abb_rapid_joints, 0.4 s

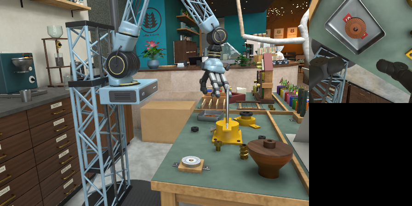R joints 8 17 19 131 -14 43 78, 486 48 133, -13 -10 -99, 55 -84 1, 52, tips 0 -39 161, 30 125 157, 0 37 164, -30 123 158. Torso joints 481. Camera 544 -1109 349, -28 94 -21, 96 27 -6
MoveAbsJ [7.6,16.9,18.7,130.7,-13.7,42.7,78.3], vmax, fine, tool0;
g_MoveTo 52.0;
Set_thumb [0.0,-38.7,161.4];
Set_index [30.3,124.9,156.8];
Set_middle [0.0,36.7,163.8];
Set_ring [-30.3,123.5,157.8];
Set_torso [480.5];

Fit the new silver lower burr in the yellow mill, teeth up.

MoveAbsJ [14.7,10.5,16.7,127.7,-15.1,53.9,58.9], vmax, fine, tool0;
g_MoveTo 51.9;
Set_thumb [0.0,-39.1,161.0];
Set_index [30.3,124.6,157.2];
Set_middle [0.0,36.8,163.6];
Set_ring [-30.3,124.1,157.2];
